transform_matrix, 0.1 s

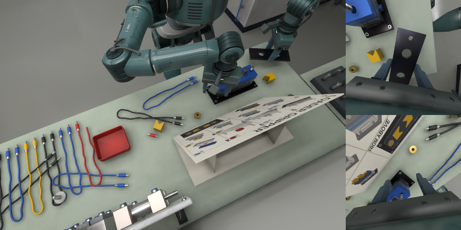R 432 -120 111, 1 1 -100, -57 -82 -1, 68. L 346 196 75, 0 0 -100, -87 49 0, 59. Base. Camera 693 -380 667, -39 13 -91, 40 92 -4
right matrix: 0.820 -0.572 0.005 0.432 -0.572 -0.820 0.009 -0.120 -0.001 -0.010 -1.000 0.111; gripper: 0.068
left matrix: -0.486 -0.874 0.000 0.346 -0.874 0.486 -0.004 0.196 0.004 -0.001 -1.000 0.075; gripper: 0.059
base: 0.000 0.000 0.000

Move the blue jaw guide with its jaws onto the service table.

right matrix: 0.715 -0.699 0.007 0.426 -0.699 -0.715 0.007 -0.100 0.000 -0.010 -1.000 0.118
left matrix: -0.495 -0.869 -0.005 0.345 -0.869 0.495 -0.001 0.199 0.003 0.004 -1.000 0.073; gripper: 0.049
